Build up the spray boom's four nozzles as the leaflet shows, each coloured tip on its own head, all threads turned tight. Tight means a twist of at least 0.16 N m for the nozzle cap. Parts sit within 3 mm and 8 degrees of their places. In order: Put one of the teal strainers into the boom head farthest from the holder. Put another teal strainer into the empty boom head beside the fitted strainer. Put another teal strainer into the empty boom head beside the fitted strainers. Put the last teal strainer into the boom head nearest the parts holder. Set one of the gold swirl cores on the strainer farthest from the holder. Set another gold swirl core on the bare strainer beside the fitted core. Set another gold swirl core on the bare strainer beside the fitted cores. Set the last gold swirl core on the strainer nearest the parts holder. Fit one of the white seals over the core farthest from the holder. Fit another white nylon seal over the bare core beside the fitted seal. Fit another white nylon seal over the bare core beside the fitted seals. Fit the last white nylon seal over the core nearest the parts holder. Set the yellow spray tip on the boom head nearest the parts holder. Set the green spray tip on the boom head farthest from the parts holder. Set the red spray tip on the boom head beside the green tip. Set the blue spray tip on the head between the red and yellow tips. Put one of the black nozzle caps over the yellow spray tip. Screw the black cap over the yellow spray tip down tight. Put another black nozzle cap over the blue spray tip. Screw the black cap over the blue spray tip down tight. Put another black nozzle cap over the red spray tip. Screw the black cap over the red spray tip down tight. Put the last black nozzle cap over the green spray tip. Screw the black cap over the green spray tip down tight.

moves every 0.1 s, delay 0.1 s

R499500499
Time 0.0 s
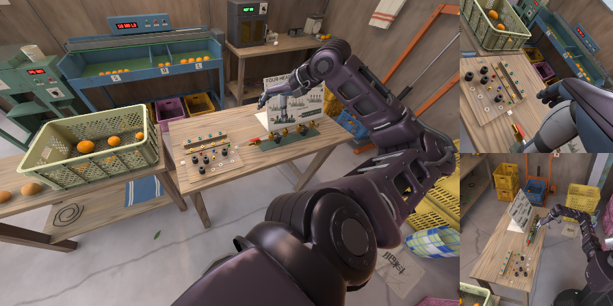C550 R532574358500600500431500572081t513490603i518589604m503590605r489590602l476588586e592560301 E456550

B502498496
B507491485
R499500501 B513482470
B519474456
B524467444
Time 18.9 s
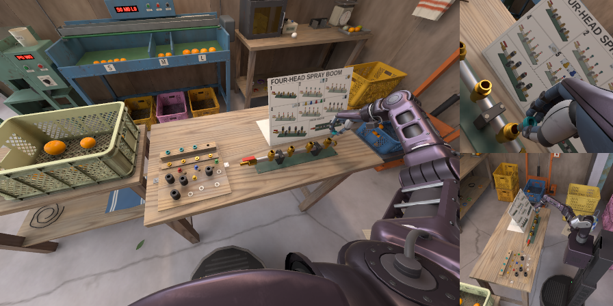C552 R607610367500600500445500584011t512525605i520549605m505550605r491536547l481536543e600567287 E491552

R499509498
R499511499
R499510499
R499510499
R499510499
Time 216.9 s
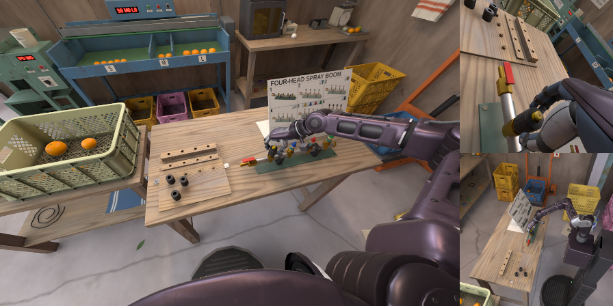C552 R542617349501600500411501545034t512516604i520563605m505563605r492533553l482533548e600549290 E491552

R498499499500451501500
R498499499500462501500i500496500m500495500l500500501
R498499499500484500500t500504500i500501500m500501500
R499500498500509499500t500502500i500499500m500499500
R500500498500533499500t501510498i499495499m500495498r500501498l500501499
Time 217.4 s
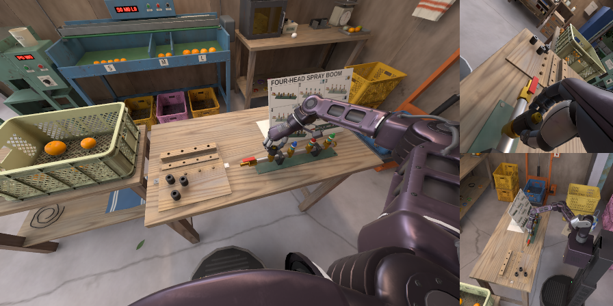C552 R542616349500600500401500490027t513520605i520560605m505559605r492533556l482533550e593554298 E491552

R500500498501546500500t502517495i499491498m500491497r500500497l500500498e520491477
R500499499501545500500t503518494i499491498m500490496l501500498
R499499499501541500500t503518494i499491498r500500498l501500498
R499499498500539500500r500500498l501500498
R498499498500537501500m499490497r500500498l500500498
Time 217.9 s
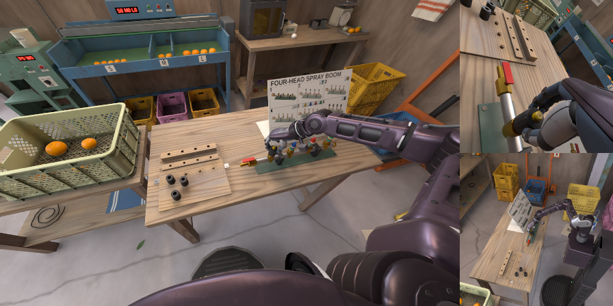C552 R542617349501600500419501559023t512523604i520559605m506558605r492534552l483533547e601551290 E491552

R498499499500538501500i498490498r500500498l500500498
R498499499500542500500
R498499499501548499500r500500498l500500498
R499499500501552500500
R499499500501553500500t503516495i499491498m500491497
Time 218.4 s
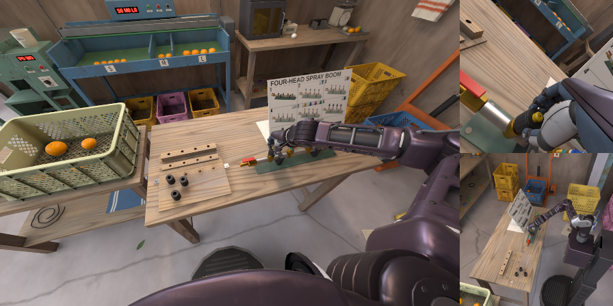C552 R542617349500600499492501600023t512523604i520558605m505557605r492533549l482533544e599553291 E491552

R499499500501543500500t501508498i500496499m500496499e479501525
R499499500500527499500t499500500i500501500m500501500r500500501l500500501
R499498500500512499500t500499500i500503500m500503500
Rt501497500i500505500m500505500
R500499499500501500500
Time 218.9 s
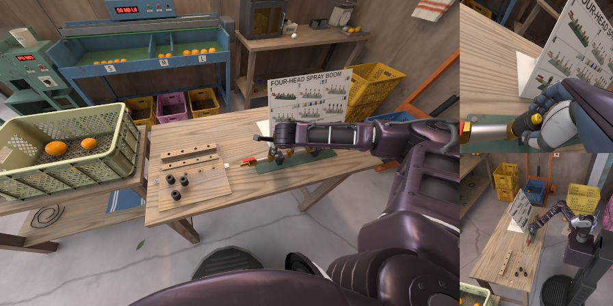C552 R542617349500600501534499594029t511519604i520561605m505560605r492533550l482533545e593553299 E491552

Ri500502500
hold
R499500499499486499500
R499501499499463500500
R500500499500448500500t500498500r500500502l500500501e524492472
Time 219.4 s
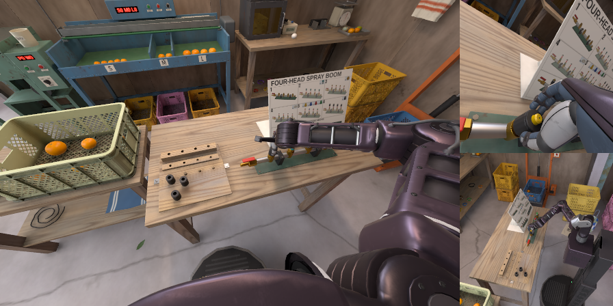C552 R542617349500600499512501599032t512518604i520563605m505562605r492533550l482533545e597553295 E491552

R500499498500443500500r500500503l500500503
R499499499500448500500
R499499500500457501500r499501503l500499502
R499499501500463501500t501499500r499501503l500500501
R499499501501464501500r500500502l500500501
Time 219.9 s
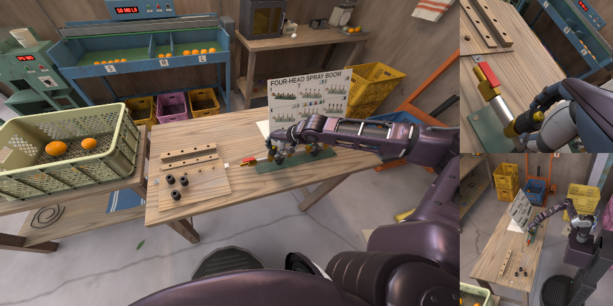C552 R542617349501600499432501574034t512516604i520563605m505563605r492534554l482532548e602549288 E491552

R499499501501463500500l500500501
R499499500500462500500l500500501
R498499499500457500500
R498499499500450501500e482518521
R498499499500445501500t500504500i500495500m500495500
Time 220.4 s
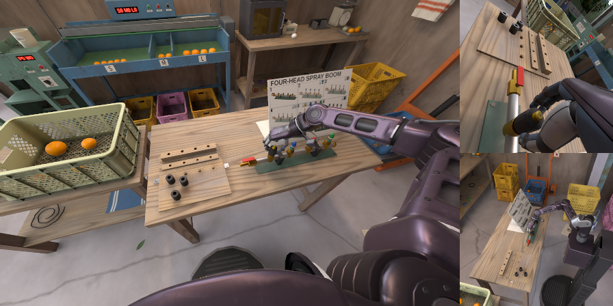C552 R542617349501600500402501518035t513516604i520563605m505563605r492534555l482533549e598552293 E491552

R498500499500443500500e467509532
R498499499500454500500t500504500i500495500m500495500e469498528
R499499499500479500500t500504500i500499500m501500500
R500500499500508499500i500501500
R501500498500533499500t500505499i500497499m500497499
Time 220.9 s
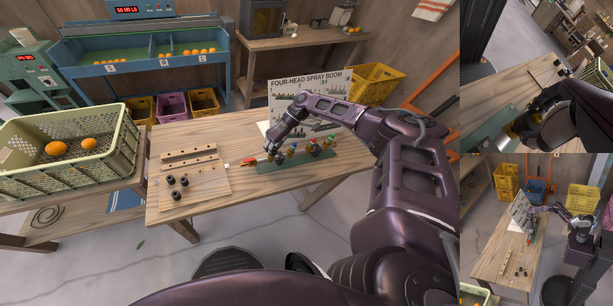C552 R542617349500600500412500452026t513520604i520559605m505558606r492534555l482533549e586556305 E491552

R500500498500547499500t501512497i499491498m499492497r500500498l501501499
R500499499501552500500t502518495i499488497m499488496l501501498
R500499499501550500500r500500497
R500499499501545500500t503518494i498488497m500489496l500500498e518488479
R500499499501542500500r500500498l500500498
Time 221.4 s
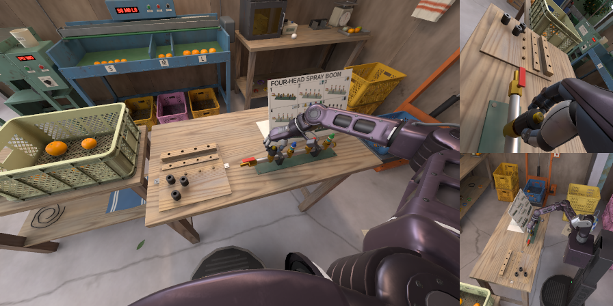C552 R542617349501600500408501538022t512522604i521557605m505557605r492534552l482533547e600552291 E491552

R500499499501539500500r500500498
R499499499500537501500t503517495r500500498l500500498
R500499499500537501500
R500499499500540500500t506518495m499488496r500500498l500501498
R500499500501545499500t508518495e494504508
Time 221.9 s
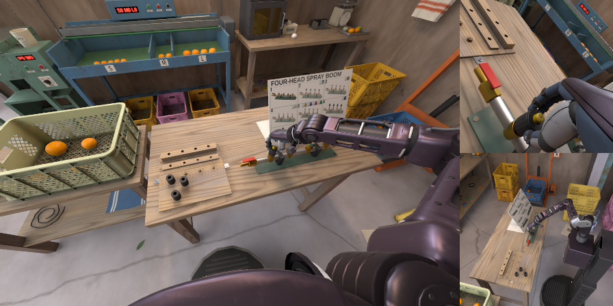C552 R542617349500600499446501584022t508522604i521556605m506558605r492533550l482534545e602550288 E491552

R501499500501550499500t510518494i498490497r499501498
R501499500501551499500
R501499500501543500500t511518495l500501499
R501499500501531499500e485499518
R499499499501517499500t513519494i497489497m500492497r500501499
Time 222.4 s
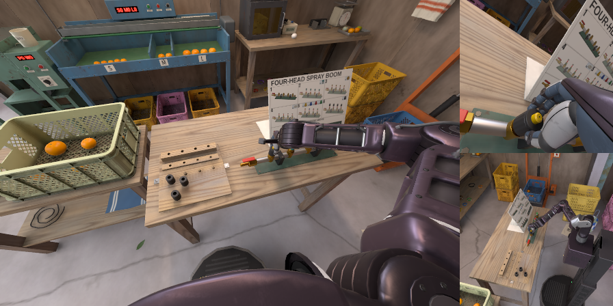C552 R542617349500600500527500596020t507523603i521556605m505554605r491534548l482535543e594553297 E491552

R498499499500507499500
R497499499500502500500
Rt514519494r500501500
Rt511517495i498489497m500495498
R496499500500498500500t506508499i499495499m500498499
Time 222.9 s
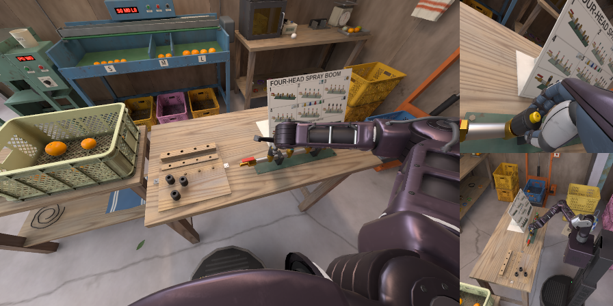C552 R542617349501600500533500594019t508523603i520557605m505553604r492536547l482535543e593552299 E491552

R496499500500496500500t500499500i500501500m500501500r500499500
R497499499500495500500t500498500i500503500m500502500
R497499499500495500500t501496500i500504500m500504500
R497494499t503492500i500508500m500510500r500500502l500499501
R498487500500498500500t505492501i500506500m500510500r500499505l500498504e503492498
